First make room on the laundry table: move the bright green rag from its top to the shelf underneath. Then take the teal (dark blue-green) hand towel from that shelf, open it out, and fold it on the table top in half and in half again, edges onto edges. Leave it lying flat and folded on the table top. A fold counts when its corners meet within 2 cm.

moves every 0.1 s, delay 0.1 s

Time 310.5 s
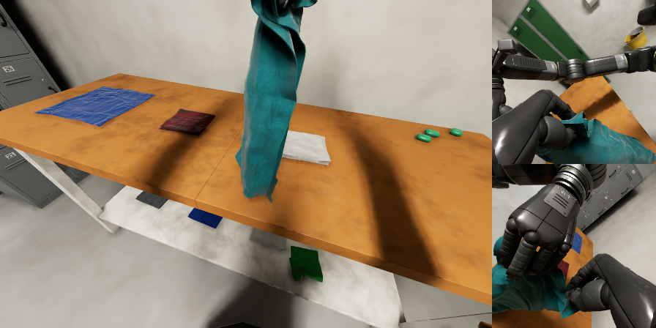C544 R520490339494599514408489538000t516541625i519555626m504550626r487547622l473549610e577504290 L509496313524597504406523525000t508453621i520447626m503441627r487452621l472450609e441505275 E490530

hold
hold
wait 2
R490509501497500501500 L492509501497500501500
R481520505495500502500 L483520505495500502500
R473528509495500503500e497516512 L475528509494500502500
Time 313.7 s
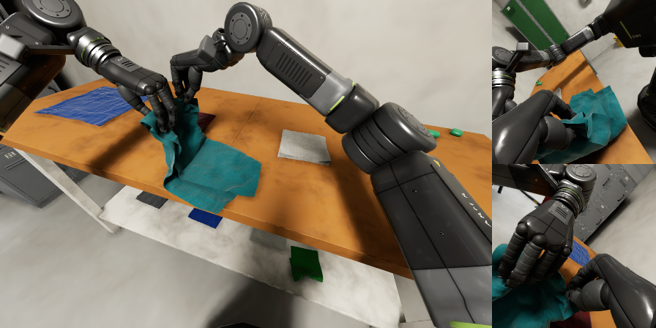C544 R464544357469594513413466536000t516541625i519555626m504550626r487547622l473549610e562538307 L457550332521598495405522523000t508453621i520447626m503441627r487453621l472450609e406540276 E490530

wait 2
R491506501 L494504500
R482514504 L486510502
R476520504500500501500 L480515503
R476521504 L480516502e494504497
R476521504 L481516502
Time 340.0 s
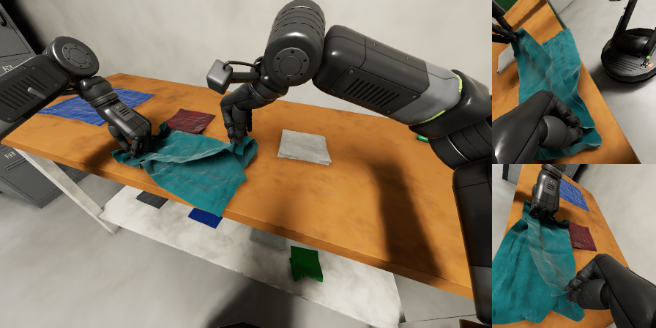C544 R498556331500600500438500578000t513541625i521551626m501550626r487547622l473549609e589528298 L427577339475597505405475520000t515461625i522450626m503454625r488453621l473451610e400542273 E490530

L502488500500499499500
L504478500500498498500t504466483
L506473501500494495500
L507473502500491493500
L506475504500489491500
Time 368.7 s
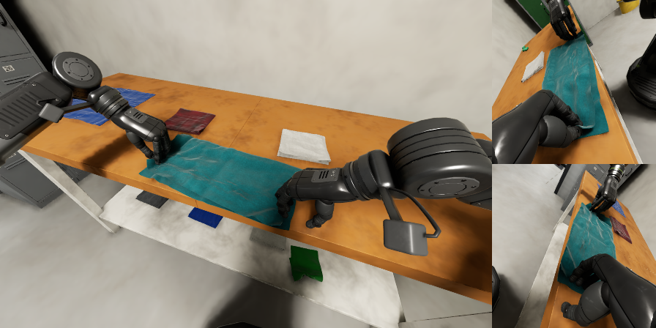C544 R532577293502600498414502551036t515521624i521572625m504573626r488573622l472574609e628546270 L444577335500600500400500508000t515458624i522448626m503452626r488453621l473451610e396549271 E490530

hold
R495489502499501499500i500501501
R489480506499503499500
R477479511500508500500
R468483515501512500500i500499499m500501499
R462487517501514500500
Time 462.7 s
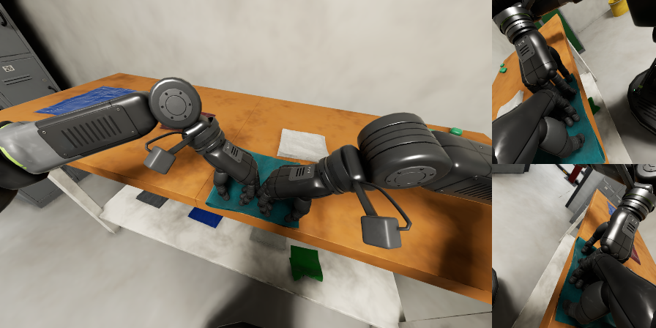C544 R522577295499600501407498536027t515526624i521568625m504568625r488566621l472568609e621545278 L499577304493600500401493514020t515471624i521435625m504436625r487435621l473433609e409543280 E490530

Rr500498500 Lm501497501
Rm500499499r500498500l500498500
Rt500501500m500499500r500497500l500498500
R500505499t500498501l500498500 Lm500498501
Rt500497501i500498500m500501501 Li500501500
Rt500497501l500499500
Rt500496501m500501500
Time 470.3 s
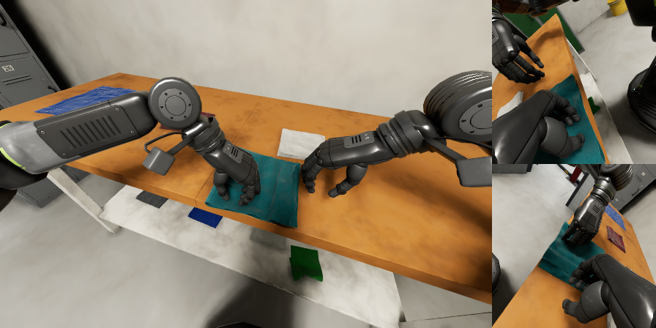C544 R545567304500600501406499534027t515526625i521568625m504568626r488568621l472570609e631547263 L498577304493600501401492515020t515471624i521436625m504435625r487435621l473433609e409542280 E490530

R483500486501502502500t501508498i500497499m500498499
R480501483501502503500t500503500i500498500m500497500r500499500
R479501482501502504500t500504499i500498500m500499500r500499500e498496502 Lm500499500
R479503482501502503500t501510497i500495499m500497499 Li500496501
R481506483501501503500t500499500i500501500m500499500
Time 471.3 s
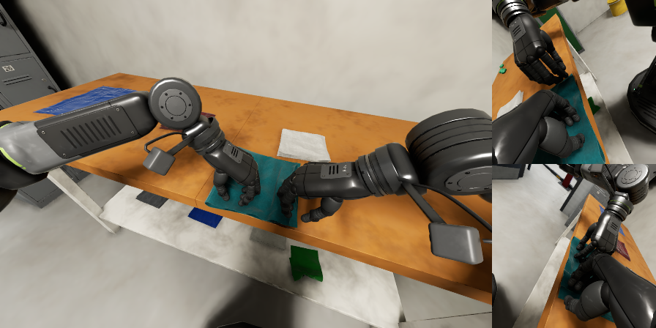C544 R530572292493600503408492539016t515533623i521564625m504564625r488565621l472567609e630546266 L498577304492600501401492515020t515471624i521436625m504435625r487435621l473433609e409542280 E490530

R500499499
hold
R500502499 Lm501500500
R499505499
R499507499 Li500495500
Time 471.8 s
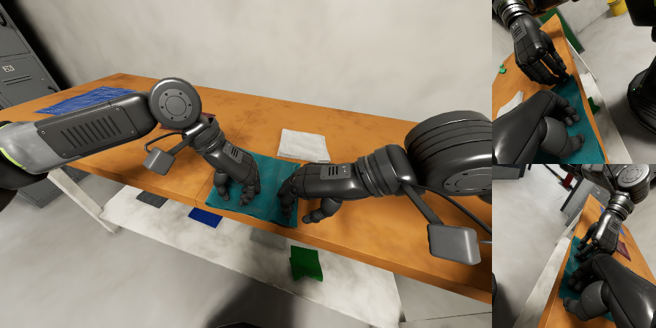C544 R530573292493600503408492539020t515530625i521564626m504564626r488565621l472567609e630546266 L498577304492600501401492515020t515471624i521436625m504436625r487435621l473433609e409542280 E490530

R500506500
R500506500
R500506499
R502505498 Li501496502
R503504498
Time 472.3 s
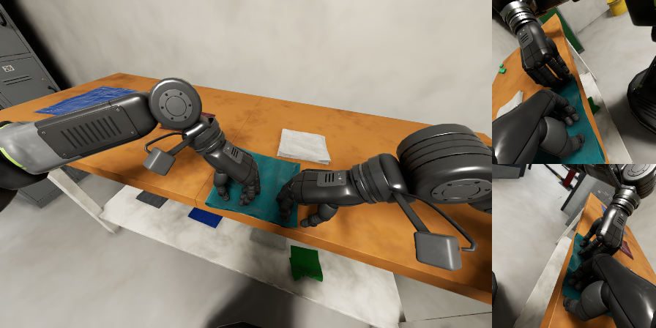C544 R531576292493600503408492538020t515530625i521564626m504564626r488565621l472567609e630548265 L498577304492600501401492515020t515471624i521435624m504436625r487435621l473433609e409542280 E490530

R502502498
hold
Li500496501
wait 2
Ri500499500m500500499
R500500499500501500500
R500500498500504499500
R501500498500506499500i500498499 Lm499500501
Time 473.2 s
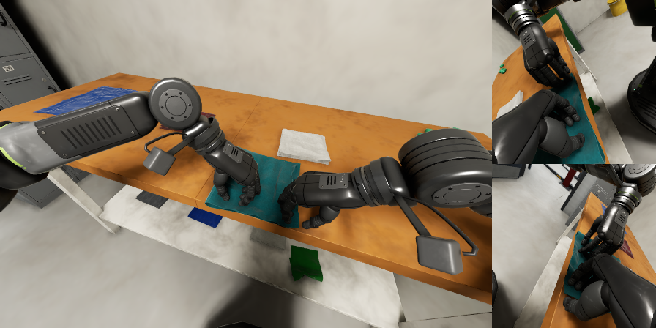C544 R532577291493600503408492539020t515530625i521565626m504564625r488565621l472567609e631548263 L499577304493600501401492515020t515471624i521436625m504436625r487435621l473433609e409542280 E490530

R500500499500505499500
hold
hold
hold
Rt501508500m500500501 Lm500499500
Rt501516498
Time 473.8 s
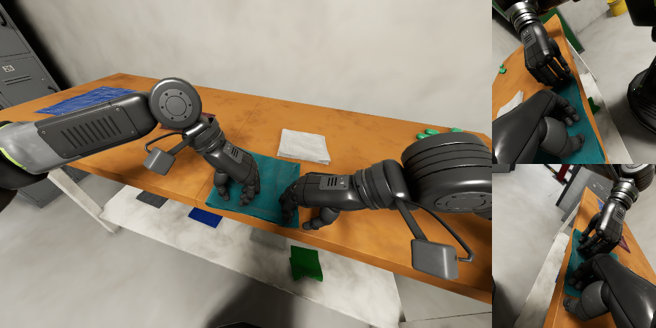C544 R532577291494600503411493545020t515530624i521565625m504564625r488565621l472567609e631548263 L499577304493600501401492515020t515471624i521436625m503436626r487435621l473433609e410542280 E490530

Rt500516498 Lm501499500
Rt502515497
Rt501505499
Rt501500500
hold
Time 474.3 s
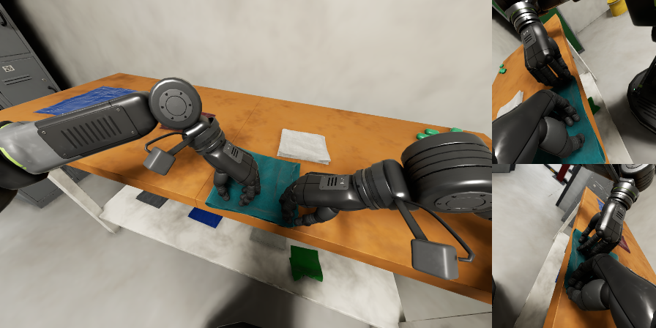C544 R532577291494600503411493545001t517549622i521564625m504564625r488565621l472567609e631548263 L499577304493600501401492515020t515471624i521436625m504436625r487435621l473433609e410542280 E490530

Rt500497500
hold
Li500497501
hold
hold
L499492500500500498500m499500500
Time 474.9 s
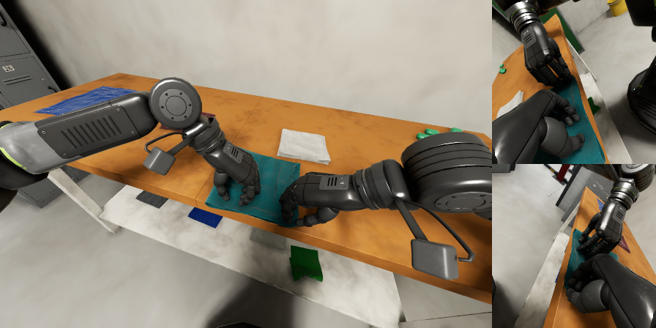C544 R532577291494600503411493545004t517545622i521564625m504564625r488565621l472567609e631548263 L499577304493600501401492515020t515471624i521436625m504436625r487435621l473433609e410542280 E490530

L500485502499501496500
L503481507499501496500i500499500
L506483513500501498500i500502499
R500500499 L508486517501501500500i500503499m501500500
L509491518501501502500
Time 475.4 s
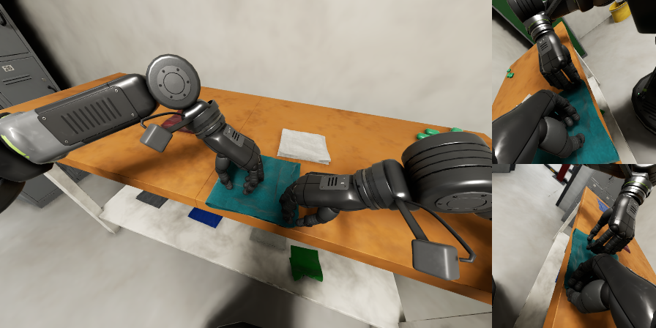C544 R532577291494600503411493545004t517545622i521564625m504564625r488565621l472567609e631548263 L500570308497600500401497516021t515471624i521434626m503436625r487435621l473433609e412541281 E490530

L506495511
hold
hold
hold
L506498510500501501500t500503500i500497500m500497500r500497500l500497500
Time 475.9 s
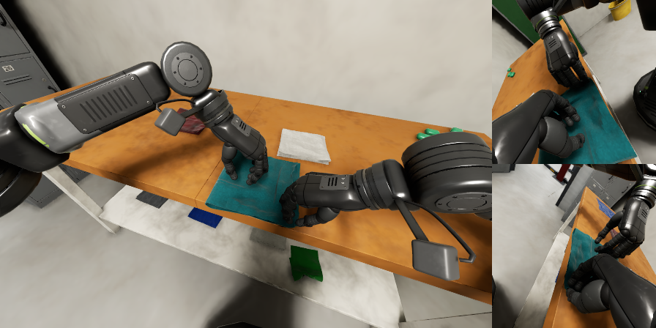C544 R532577291494600503411493545004t517545622i521564625m504564625r488565621l472567609e631548263 L503568312495600501402495517020t515471624i521436625m504435625r487435621l473433609e417540283 E490530

Ri500499500 L513497521501503502500t500509500i500491500m500491500r500492500l500491500
L517497526501504503500t500512500i500488500m500488500r500489500l500489500e535491510
L517496527501503504500r500491500l500491500
L518496526501503504500
L520497524501503504500
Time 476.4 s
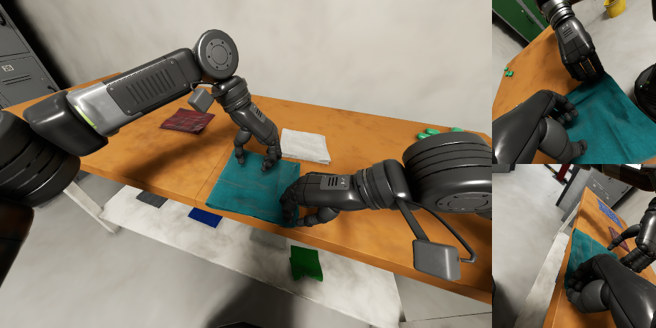C544 R532577291494600503411493545003t517545622i521563625m504564625r488565621l472567609e631548263 L510567324490600502403490522043t515482624i521424625m504424625r487424621l473422609e430537286 E490530

L524497516502503504500e544486501
L529497508502502503500e542485498
Rm500501500 L531497499502500503500e537490497
L532500494501500503500e535496496
L531503492501500502500
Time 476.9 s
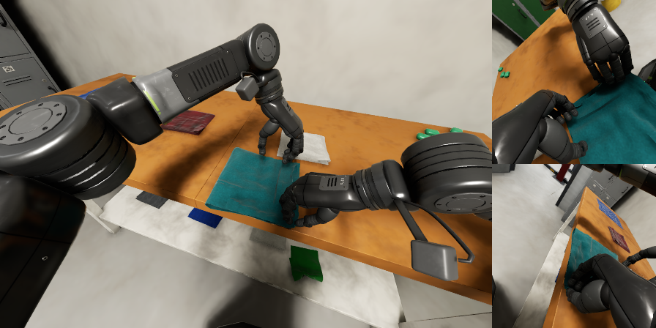C544 R532577291494600503411493545003t517545622i521563625m504564625r488565621l472567609e631548263 L524566330484599504405483525045t515483624i521423625m504423625r487423621l473421609e452531287 E490530

L528507492501500502500
L519512494
L508516496
L501511498
hold
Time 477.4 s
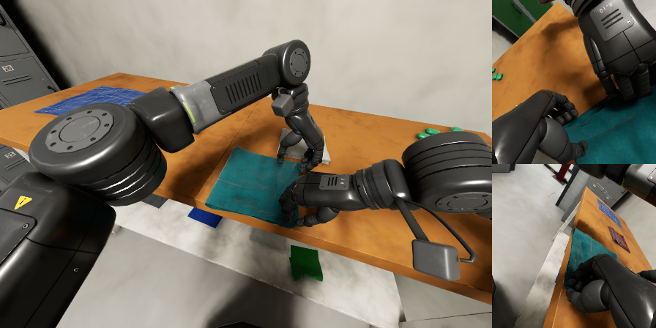C544 R532577291494600503411493545003t517545622i521563625m504564625r488565621l472567609e631548263 L534572327481598505405481525045t515483624i521423625m504423625r487423621l473421609e463533286 E490530

hold
hold
hold
L498503499501499500500
L498506499501498501500
L498507499500498501500
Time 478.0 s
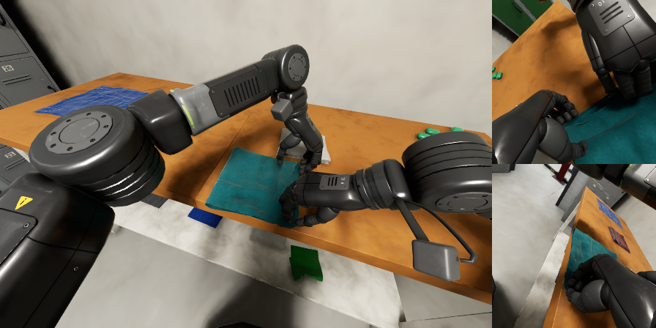C544 R532577291494600503411493545003t517545622i521563625m504564625r488565621l472567609e631548263 L534573327481598505405480524045t515483624i521423625m504423625r487423621l473421609e462534286 E490530

L499506499500498500500
hold
hold
L498499499
hold
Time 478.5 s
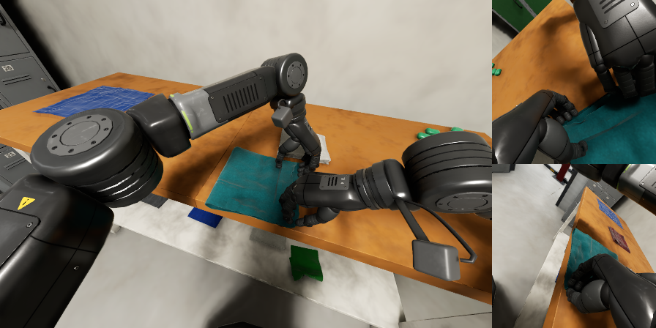C544 R532577291494600503411493545003t517545622i521563625m504564625r488565621l472567609e631548263 L534576327481598505405480522045t515483624i521423625m504423625r487423621l473421609e461535287 E490530

Lm499500500
L499500499
L500501499
L500501499
hold
L499501499
Lm500498501
hold
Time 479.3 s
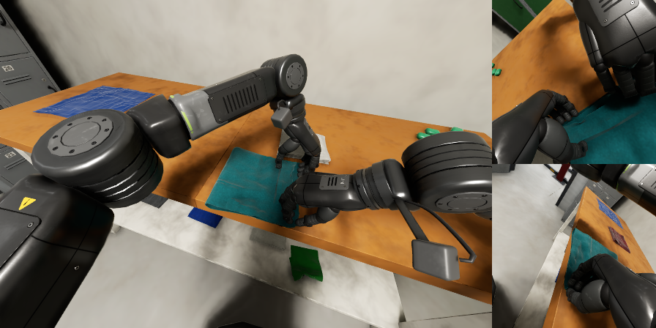C544 R532577291494600503411493545003t517545622i521563625m504564625r488565621l472567609e631548263 L534576327481598505404480522044t515483624i521424625m504424625r487423621l473421609e461535287 E490530

L499501499i500498501
Rt503511495
Rt503513494 Lm500497501
hold
Li500497500
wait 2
Li500497500
Lm501497501
hold
Li500497500
hold
Lm500496501
hold
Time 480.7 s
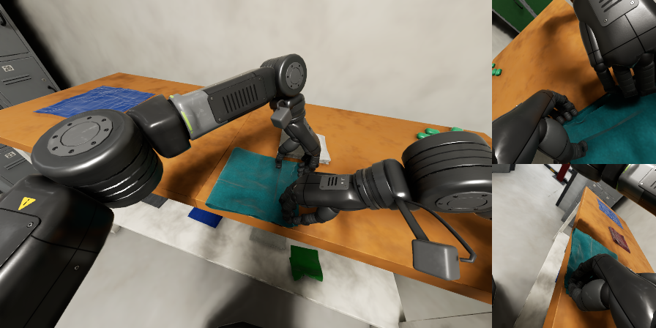C544 R532577291494600503411493545000t519554619i521564625m504564625r488565621l472567609e631548263 L534576328481598505404481522045t515483624i521422625m505423625r487423621l473421609e461535287 E490530

Lm499496501
R499499499
R499498499
R499497499 Li500499501
R499497500
R500497500
R501497500
R502498500
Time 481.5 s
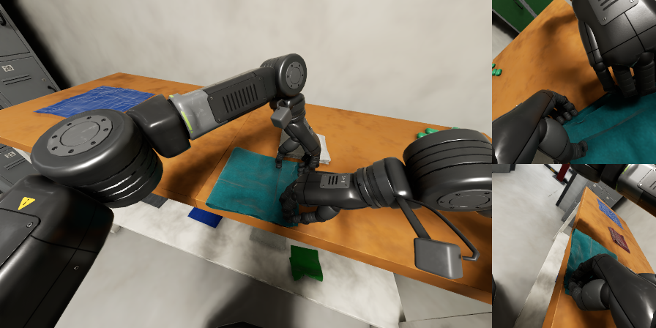C544 R532576291494600503411493545000t519556617i521565625m504564625r488565621l472567609e631548263 L534576328481598505404481522045t515483624i521423626m504423625r487423621l473421609e461535287 E490530

R501498501 Li501499500
R501499501 Lm500498501
R501499500
R501499499
Li500499499
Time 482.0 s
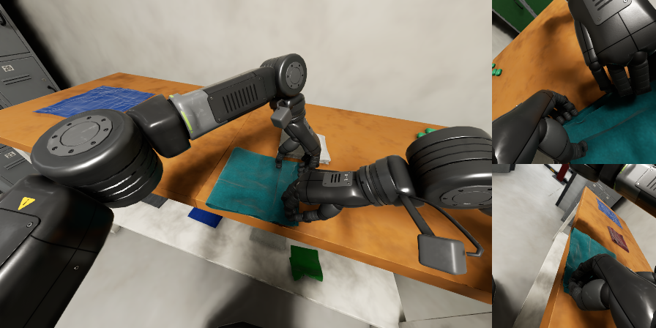C544 R533576292494600503411493545000t519556617i521565625m504564625r488565621l472567609e631548262 L534576328481598505404481522045t515483624i521423626m504423625r487423621l473421609e461535287 E490530

hold
hold
R500499500
R501499500 Li500500501
R502499500 Lm500497500
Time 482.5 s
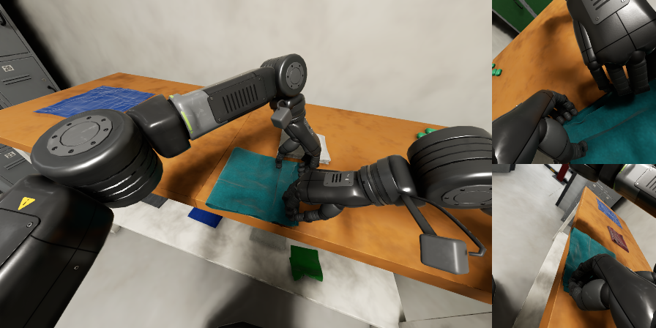C544 R533576292494600503411493545000t519556617i521565625m504564625r488565621l472567609e631548262 L534576327481598505404481522046t515483624i521422625m504423625r487423621l473421609e461535287 E490530

R502499500 Li500501500
R501499501
R501499501
hold
R500499499 Lm499498501
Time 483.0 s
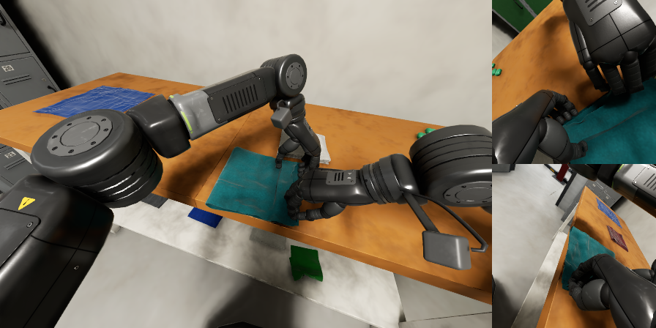C544 R535576293494600503411493545000t519556617i521565625m504564625r488565621l472567609e632548260 L534576327481598505404480522045t515483624i521423625m504423625r487423621l473421609e461535287 E490530

Li499501501
Lm500498502
Lm500498502
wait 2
R497499498 Li500499500
R496499498
R496499498 Li501499499
hold
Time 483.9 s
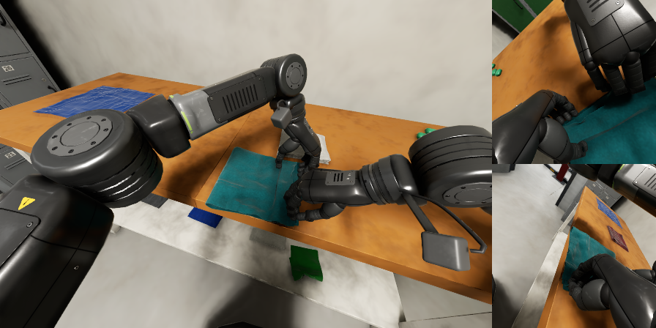C544 R534576292494600503411493545000t519556617i521565625m504564625r488565621l472567609e632548261 L534576327481598505404481522045t515483624i520423626m504423625r487423621l473421609e461535287 E490530

R498499499
hold
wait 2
Rt496477507
Rt497478506
Rt497478506
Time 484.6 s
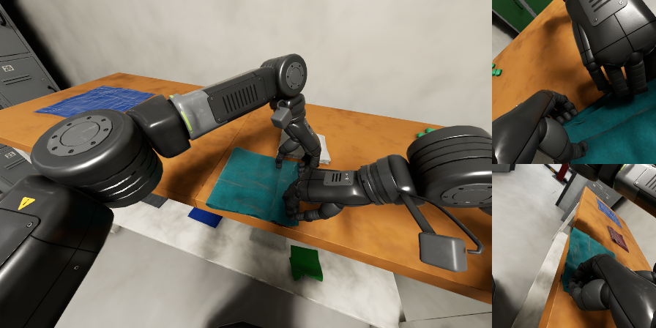C544 R533576292494600503411493545000t518553619i521564625m504564625r488565621l472567609e631548262 L534576327481598505404481522045t515483624i521423625m504423625r487423621l473421609e461535287 E490530

Rt499488502 Lm501497500
hold
hold
hold
Lm500498501
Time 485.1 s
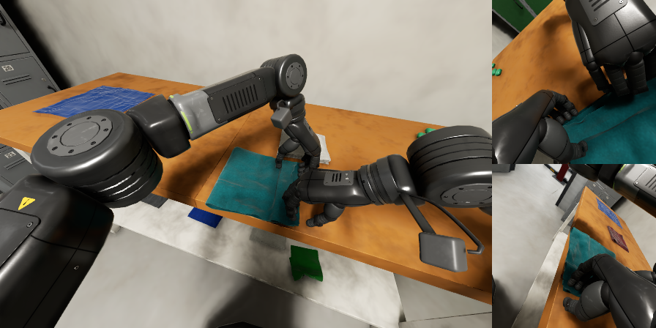C544 R533576292494600503411493545019t515529624i521563625m504564625r488565621l472567609e631548262 L534576327481598505404480522045t515483624i521423625m505423625r487423621l473421609e461535287 E490530

Li499500501
Lm500498502
hold
Lm499498502
R499498499
R499493499
R499487499 Lm500497501
R501486498
R504488497
